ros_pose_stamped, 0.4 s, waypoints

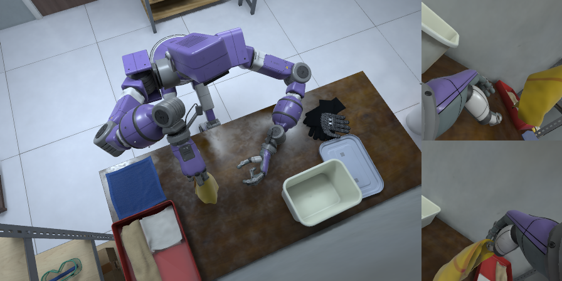R 574 -100 392, 26 2 -97, 96 10 26, 0, tips 16 43 122, 24 58 125, 6 56 124, -10 43 56. L 558 79 109, 0 -98 -18, -100 0 -1, 49, tips 15 -16 124, 23 -80 125, 6 -80 125, -10 -40 65. Base. Camera 768 -129 1200, -33 11 -94, 33 94 0
right_pose: {position: {x: 0.5744, y: -0.0998, z: 0.3920}, orientation: {x: 0.666, y: 0.734, z: 0.096, w: 0.091}}
right_gripper: {position: 0.0000}
right_thumb: {thumb_x: 0.0158, thumb_y: 0.0426, thumb_z: 0.1223}
right_index: {index_x: 0.0235, index_y: 0.0580, index_z: 0.1246}
right_middle: {middle_x: 0.0059, middle_y: 0.0561, middle_z: 0.1239}
right_ring: {ring_x: -0.0100, ring_y: 0.0432, ring_z: 0.0559}
left_pose: {position: {x: 0.5580, y: 0.0794, z: 0.1089}, orientation: {x: 0.541, y: -0.544, z: 0.454, w: 0.452}}
left_gripper: {position: 0.0493}
left_thumb: {thumb_x: 0.0152, thumb_y: -0.0160, thumb_z: 0.1245}
left_index: {index_x: 0.0235, index_y: -0.0803, index_z: 0.1254}
left_middle: {middle_x: 0.0063, middle_y: -0.0802, middle_z: 0.1253}
left_ring: {ring_x: -0.0100, ring_y: -0.0405, ring_z: 0.0649}
base: {forward: 0.0000, left: 0.0000, turn_left: 0.000}

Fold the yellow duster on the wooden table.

right_pose: {position: {x: 0.5742, y: -0.0998, z: 0.3920}, orientation: {x: 0.666, y: 0.734, z: 0.096, w: 0.091}}
right_gripper: {position: 0.0004}
right_thumb: {thumb_x: 0.0168, thumb_y: 0.0507, thumb_z: 0.1192}
right_index: {index_x: 0.0226, index_y: 0.0529, index_z: 0.1227}
right_middle: {middle_x: 0.0055, middle_y: 0.0529, middle_z: 0.1227}
right_ring: {ring_x: -0.0107, ring_y: 0.0427, ring_z: 0.0555}
left_pose: {position: {x: 0.5766, y: 0.0453, z: 0.1024}, orientation: {x: 0.546, y: -0.547, z: 0.449, w: 0.449}}
left_gripper: {position: 0.0546}
left_thumb: {thumb_x: 0.0151, thumb_y: -0.0122, thumb_z: 0.1247}
left_index: {index_x: 0.0243, index_y: -0.0822, index_z: 0.1254}
left_middle: {middle_x: 0.0063, middle_y: -0.0812, middle_z: 0.1253}
left_ring: {ring_x: -0.0100, ring_y: -0.0405, ring_z: 0.0667}
base: {forward: 0.0001, left: -0.0001, turn_left: -0.001}
